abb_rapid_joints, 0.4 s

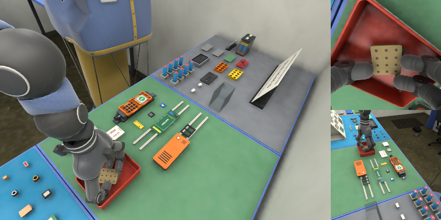R joints 116 61 -123 116 -66 6 13, 692 -378 824, 11 13 -99, -65 76 2, 30, tips 0 -28 159, 15 28 160, -15 21 158. Torso joints 558. Camera 908 -416 1325, -47 47 -75, 64 76 8
MoveAbsJ [116.2,60.8,-122.8,116.1,-66.3,5.8,12.8], vmax, fine, tool0;
g_MoveTo 30.3;
Set_thumb [0.0,-28.1,158.9];
Set_index [15.2,27.9,160.4];
Set_middle [-15.2,21.4,158.5];
Set_torso [557.9];

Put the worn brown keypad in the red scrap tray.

MoveAbsJ [116.2,60.9,-122.8,116.1,-66.2,5.7,12.8], vmax, fine, tool0;
g_MoveTo 32.3;
Set_thumb [0.0,-30.1,158.9];
Set_index [15.2,29.4,160.4];
Set_middle [-15.2,23.1,158.5];
